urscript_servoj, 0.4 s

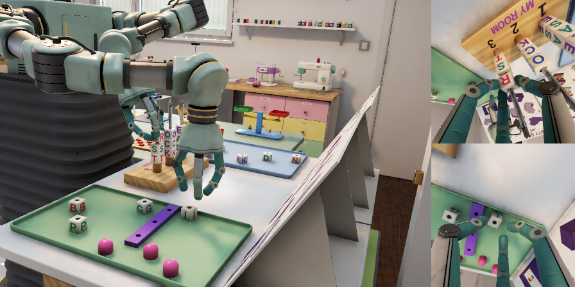R joints 80 28 -79 59 114 -110 74, 631 -263 72, 0 0 -100, 99 -15 0, 33, tips 0 -39 147, 15 8 147, -15 9 146. L joints 103 -9 -107 108 98 -99 60, 434 -134 138, 51 -2 -86, 3 100 0, 21, tips 0 30 148, 11 -7 148, -11 -7 148. Torso joints 345. Base. Camera 959 -946 395, -38 88 -28, 91 41 5
servoj([1.3930, 0.4943, -1.3864, 1.0280, 1.9939, -1.9168, 1.2906]) # right
rq_move(196) # right
set_thumb([0.000, -0.039, 0.147]) # right
set_index([0.015, 0.008, 0.147]) # right
set_middle([-0.015, 0.009, 0.146]) # right
servoj([1.7915, -0.1579, -1.8589, 1.8895, 1.7120, -1.7202, 1.0519]) # left
rq_move(217) # left
set_thumb([0.000, 0.030, 0.148]) # left
set_index([0.011, -0.007, 0.148]) # left
set_middle([-0.011, -0.007, 0.148]) # left
set_torso([0.345])
set_base([0.000, 0.000, 0.0000])

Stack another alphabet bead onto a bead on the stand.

servoj([1.3930, 0.4949, -1.3865, 1.0293, 1.9939, -1.9168, 1.2913]) # right
set_index([0.014, 0.009, 0.148]) # right
servoj([1.7807, -0.1615, -1.8680, 1.8900, 1.6982, -1.7179, 1.0585]) # left
set_thumb([0.000, 0.035, 0.147]) # left
set_index([0.014, -0.009, 0.148]) # left
set_middle([-0.014, -0.009, 0.148]) # left
set_base([0.000, 0.000, -0.0001])
